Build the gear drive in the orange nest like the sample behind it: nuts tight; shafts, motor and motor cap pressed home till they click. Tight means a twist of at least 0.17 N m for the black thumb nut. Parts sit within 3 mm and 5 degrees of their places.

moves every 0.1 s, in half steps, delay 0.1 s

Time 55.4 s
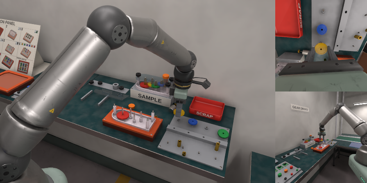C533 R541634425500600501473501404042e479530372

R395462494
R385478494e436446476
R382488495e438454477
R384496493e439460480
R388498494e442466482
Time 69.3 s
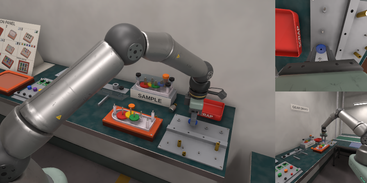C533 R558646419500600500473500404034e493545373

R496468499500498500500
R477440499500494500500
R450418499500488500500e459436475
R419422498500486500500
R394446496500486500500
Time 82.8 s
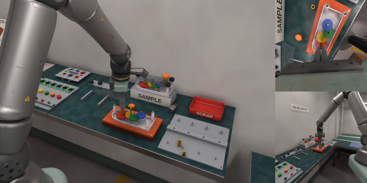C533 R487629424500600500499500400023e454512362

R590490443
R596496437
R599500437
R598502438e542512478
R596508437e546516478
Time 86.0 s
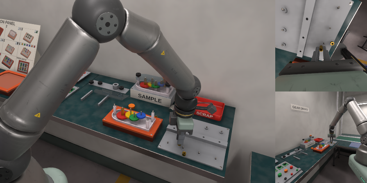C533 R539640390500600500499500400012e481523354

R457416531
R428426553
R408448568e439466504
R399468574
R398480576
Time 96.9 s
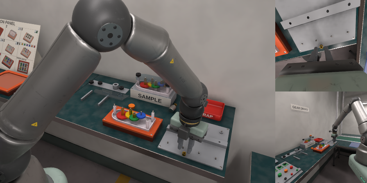C533 R542643379500600500581500442023e486524342

R500524500
R500518500
R500508500
R500506500e506506495
R500510500
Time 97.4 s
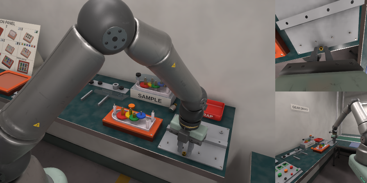C533 R542647379500600500581500442023e488526342

hold
hold
R502500501500500500477
hold
R500500500
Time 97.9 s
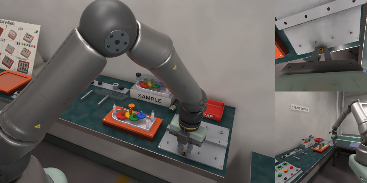C533 R542648379500600500581500442012e488527342

hold
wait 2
R500492500
R498478503
R485444514500502500500
R469414532500504500500
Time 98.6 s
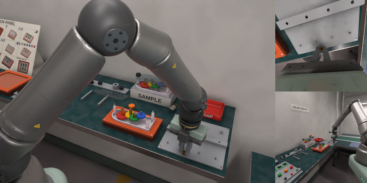C533 R542644380500600500581500442012e485523342

R446416555500504500500
R427436576499504502500
R416458588499506502500
R413474593
R410486593500504500500e470490530
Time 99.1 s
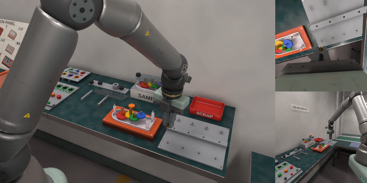C533 R524626399500600500578499438012e469514349

R412494590502506501500
R432504572
R453512551500502500500
R477510523500502500500
R493504507
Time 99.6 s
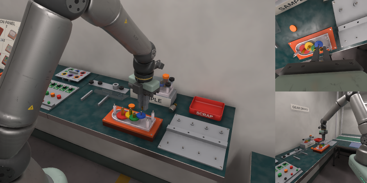C533 R505627418500600500576499435012e466514356

hold
hold
R501508498
R501516498
R500518500
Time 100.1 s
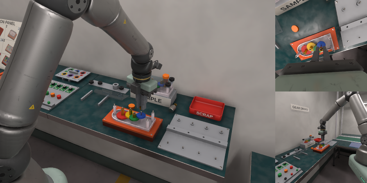C533 R505628418500600500576500435012e466515357

R498516499
R498522499
R500528500501500498510
R502518501501500498506
hold
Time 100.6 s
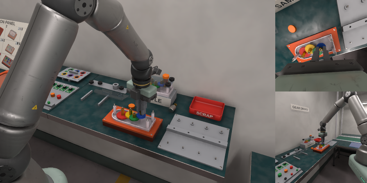C533 R505634418501600500576500435023e468517359

hold
hold
hold
R500480500
R495462504499504502500
R473464532496524502500
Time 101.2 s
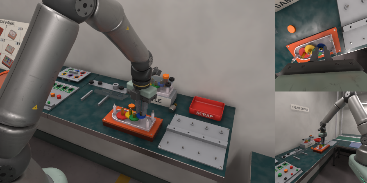C533 R505631418501600500576500435018e466515358

R448478566491546503500
R431490586488556504500
R428496591489560502500e487524569
R427500593488562499500e486530573
R427502593487562498500
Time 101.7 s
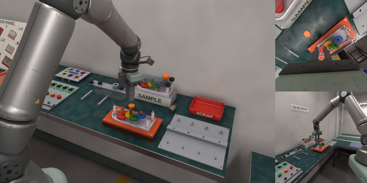C533 R489627438497600492538494408018e462520375

R425504592487560498500
R425508592487560498500
R426520590486562495500
R434534583485560494500
R453546558487548494500
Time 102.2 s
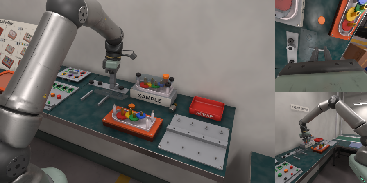C533 R468630464492598481480480404018e453535398

R473548532492536494500
R488530514497520498500
hold
hold
hold
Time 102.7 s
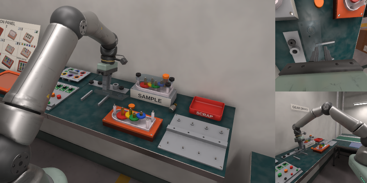C533 R463638470490597478459475412018e451542404

R500514500e509508501
R499528497
R501528498499500502500
R500518500
R500514500
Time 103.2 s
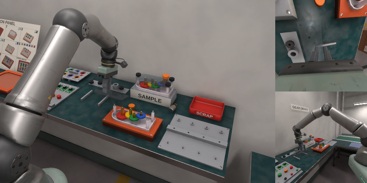C533 R463643470489597477459475412018e453544405

R500512500
hold
R500502500
R500500500500500500482
hold
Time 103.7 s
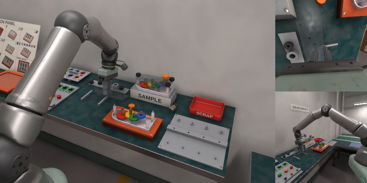C533 R463645470489597477459475412014e453545406

hold
hold
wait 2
R500476500
R500448500
R500424500
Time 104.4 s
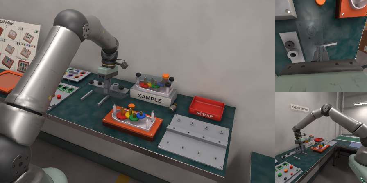C533 R463639470489597477459475412006e452543404

R503414492501500498500
R521430459507500497500
R541454422509500497500
R555478397511500495500e510422410
R559494388512500493500e510430407
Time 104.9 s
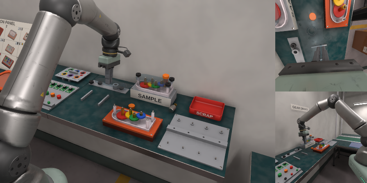C533 R471624455492598484458482411006e452525387

R560500384512500493500
R560500384512500493500
R560500384512500493500
R559500388512502493500
R546506411511502495500
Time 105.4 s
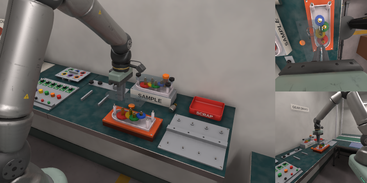C533 R488624423498600497457496410006e450511363

R532512439508500496500
R516510470
hold
R502500501
hold
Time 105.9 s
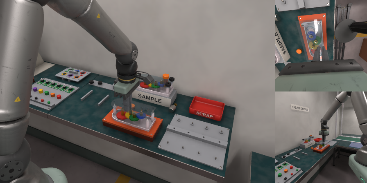C533 R492626414500600500457500410006e450509359

R500500500
R500504500
R500508500
R500512500
R500514500
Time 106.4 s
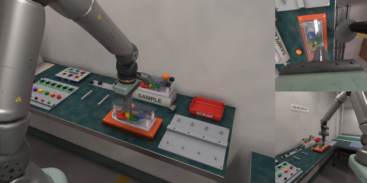C533 R492627414500600500457500410006e451510360

R500516500
R498516499500500500510
R498510499500500500508
hold
hold
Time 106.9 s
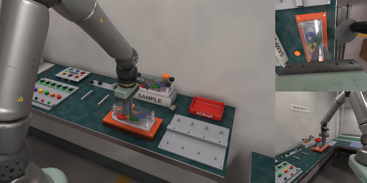C533 R492631414500600500457500410014e452510361

R500500500
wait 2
R500476500
R501454506500496500520
R495466535500466500500
R490490568500434500500e521514522
R487500583500420500500e532522534
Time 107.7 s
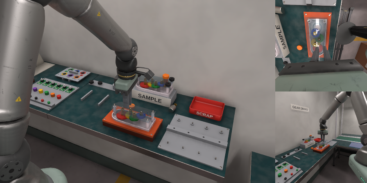C533 R491624422500600500482500402014e452511361

R487500583500416500500e532526539
R485502586500414500500e532530541
R486502588500414500500
R486500588500414500500
R485502586500414500500
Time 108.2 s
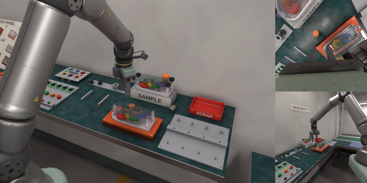C533 R487624446500600499560499420034e461519373

R485506586502414501500
R486508585502414501500
R487510586500412500500
R486514588500412500500e528564555
R486522585502414501500e525570556
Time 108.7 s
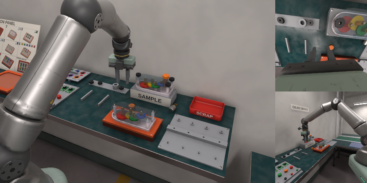C533 R483627470500600499600500492034e468534388

R486530580502414501500e517574557
R486542573501414498500e511576556
R490552564501416498500
R494556544502426501500
R496552524502442501500
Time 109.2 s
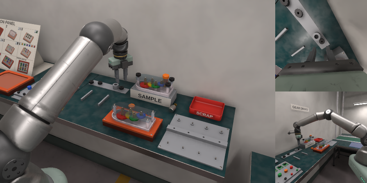C533 R480639489499600499575501566034e472555402

R500530507501468498500
R499510502501490498500
hold
hold
R500512500
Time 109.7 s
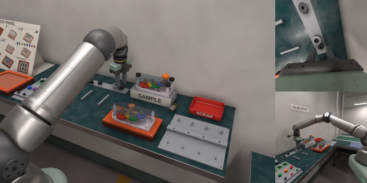C533 R480643490500600500565500576034e472558404

R500526500
R498526499
R498516499
hold
hold
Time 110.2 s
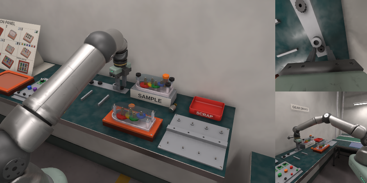C533 R480648490500600500565500576034e472560404

R501500498500500500466
hold
hold
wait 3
R500492500
R501478498500496500500
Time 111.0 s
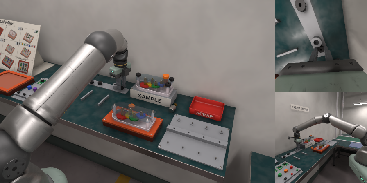C533 R480647489500600500565500576023e472559404

R510446482500482500500
R521420459500466500500
R536420430500456500500
R549442407499454502500e545436412
R555462395499454502500e546444403
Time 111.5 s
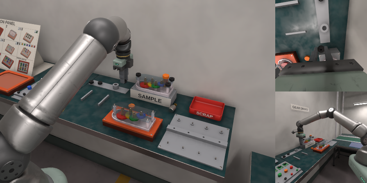C533 R487630475500600500538500592023e479544389

R557474391499454502500e539450403
R555484390500454500500e534456404
R557490389500456500500e529462404
R558494387499456502500e525470406
R558498390499454502500e521478408
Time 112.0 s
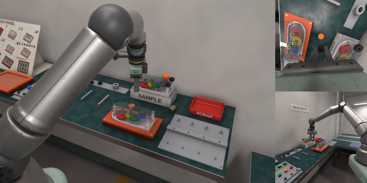C533 R503625444500600501495499600023e488532362

R558500390498454499500e517482408
R556500393498456499500
R541500414500464500500
R529500443500476500500
R515500471500488500500
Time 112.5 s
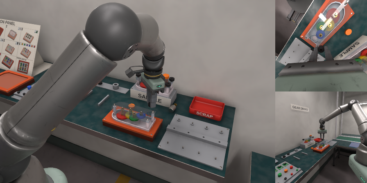C533 R516625419500600500460500592023e490528341

hold
hold
hold
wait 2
R500506500
R500512500
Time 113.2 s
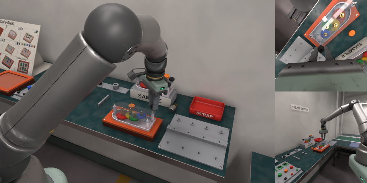C533 R516625418500600500459500591023e491528340

R500516500
R500516500500506500500
R500510500500540500500
R500502500500580500500
R500500500500602500500e474480521
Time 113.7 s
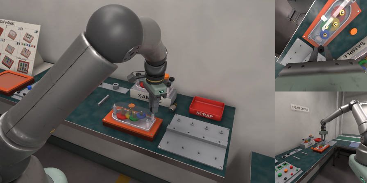C533 R516629418500600500479500598023e489527343

R500500500500610500500
R500500500500612500500
R500500500500612500500
R500500500500612500500
R500500500500614500500e475488522
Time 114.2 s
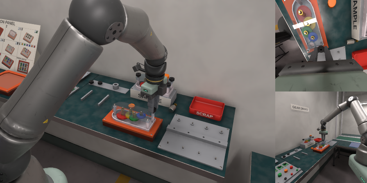C533 R516629418500600500575500566023e480522350

R500500500500614500500
R500500500500614500500
R500500500500614500500
R500500500500612500500
R500500500500612500500e480492518
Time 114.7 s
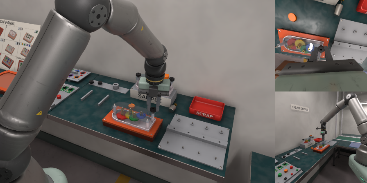C533 R516629418500600500593500463023e473519357

R500500500500614500500
R500500500500614500500
R499500502501612498500
R500500500501612498500
R500500500502614501500e483498518
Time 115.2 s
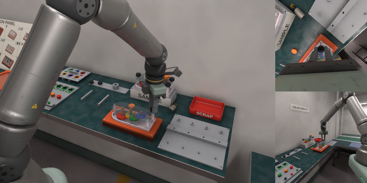C533 R516629418501600500510500400023e467517363

R500500500502614501500
R500500500500614500500
R499500502500614500500
R500500500501612498500e484500516
R500500500501606498500
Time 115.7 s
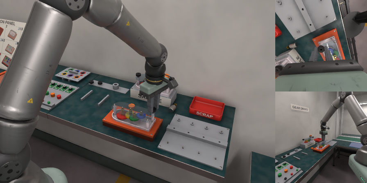C533 R516629418500600500416500446023e462517368

R500500500503592499500
R502500501501556498500
hold
hold
hold
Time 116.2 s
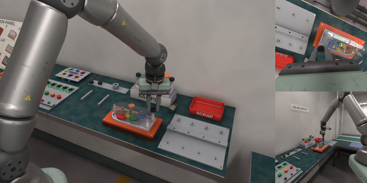C533 R516629418500600500400500498023e460517371

R500500500500460500510
R500500500500416500500
R500500500498396499500
R500498500498390499500e520500477
R500500500500388500500
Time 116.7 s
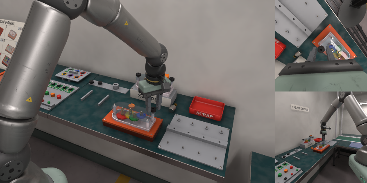C533 R516629418500600500420500440033e463517367

R501500498500388500500
R500500500500388500500
R500500500500388500500
R500500500500386500500e524504475
R500500500500386500500
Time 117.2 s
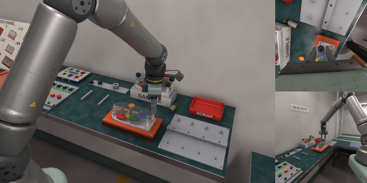C533 R517629418501600500516500401033e469518361

R501500498500388500500
R500500500500388500500
R499500502500386500500e526508476
R500500500498386499500
R500500500498388499500
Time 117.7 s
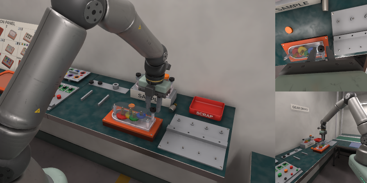C533 R516629418500600500595500469033e475520355

R500500500500388500500
R500500500500388500500e531512473
R500500500500388500500
R500500500500386500500
R500500500500386500500
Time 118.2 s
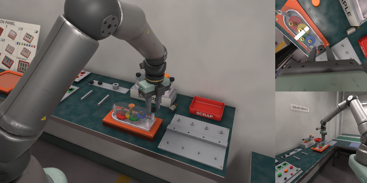C533 R516629418500600500571500570033e483523348

R500500500500388500500e531522473
R500500500500388500500
R500500500500394500500
R500500500500414500487
R500500500500484500500
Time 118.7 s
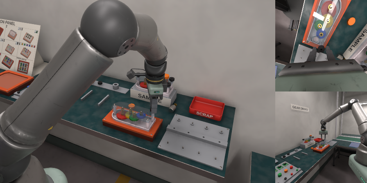C533 R516628418500600500475500597032e490529341

R500500500500558500500e488488511
R499500502500594500500
R500500500500606500500
R500500500500610500500
R500500500500610500500
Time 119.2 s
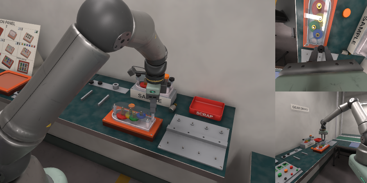C533 R516628418500600500539500592023e484524347

R500500500500608500500e475486522
R500500500500608500500
R500500500500610500500
R500500500500610500500
R500500500500608500500
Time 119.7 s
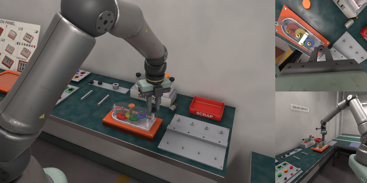C533 R516629418500600500599500512023e476520354

R500502500500608500500e480494518
R500502500500608500500
R500500500500608500500
R500502500500610500500
R500502500502610501500
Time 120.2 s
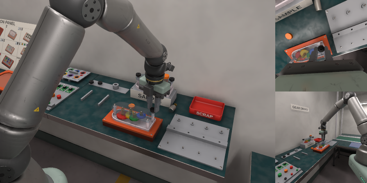C533 R516629418501600500560500420023e470518360

R500502500502608501500e484498516
R500502500500608500500
R500502500500608500500
R500502500500610500500
R500502500500610500500
